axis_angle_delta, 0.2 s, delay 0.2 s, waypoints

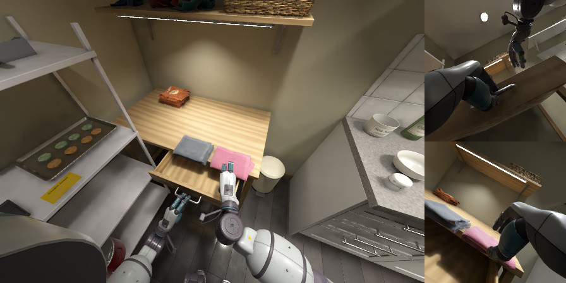R 502 22 886, 73 6 -68, 67 5 74, 50, tips 22 23 153, 30 94 155, 6 94 155. L 397 207 738, 93 -33 -18, -16 6 -98, 1, tips 22 -49 152, 29 -70 154, 6 -69 152. Base. Head 12 48. Camera 154 16 1506, 65 14 -74, 21 -98 0

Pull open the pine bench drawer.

right position: 0.0 0.1 0.1; rotation: -0.37 0.90 -0.24 0.2; gripper: 5.1; thumb: -0.1 -0.1 0.0; index: 0.0 -0.1 0.0; middle: 0.0 0.0 0.0
left position: -2.1 0.3 0.2; rotation: 0.25 -0.77 -0.59 0.3; gripper: 0.0; thumb: 0.2 -2.2 -0.9; index: 0.0 1.5 -0.6; middle: -0.1 0.3 -0.2
base: 0.0 0.0 0.0
